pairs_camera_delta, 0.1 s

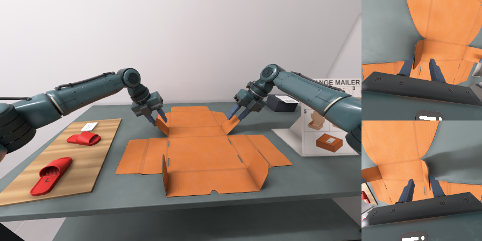R 234 -11 586, -42 71 57, 90 28 33, 40. L -89 2 569, 39 67 63, 92 -33 -22, 40. Base. Head 1 30. Camera 358, 0 -87 -50

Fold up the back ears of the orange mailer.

R: position x=-34 y=-8 z=-7 rotation rx=+0.2 ry=-0.2 rz=+0.3 grip=-1 | L: position x=+34 y=-11 z=-4 rotation rx=-0.4 ry=+0.2 rz=-0.2 grip=-1 | base forward=+0 left=+0 turn_left=+0.0
